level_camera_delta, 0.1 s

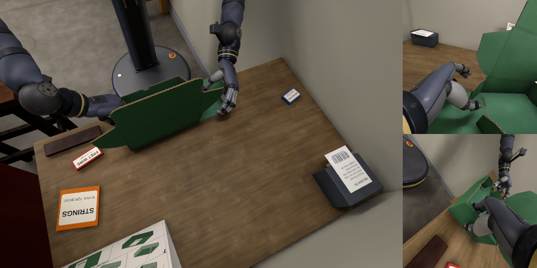R -222 592 291, 15 97 -18, 76 0 65, 4, tips 14 36 123, 23 57 124, 5 53 124, -10 43 56, -22 42 51. L 58 572 356, -58 57 -58, -62 14 77, 75, tips 15 -2 124, 23 -92 126, 6 -92 125, -10 -40 66, -21 -39 60. Base. Camera 631, 4 92 39, 100 -5 0

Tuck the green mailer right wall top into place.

R500505500501500500496t500521491i498489495m500493497r500500501l500500501 L496512503494519493505t500504500i500496500m500496500r500500500l500500501 B500500500
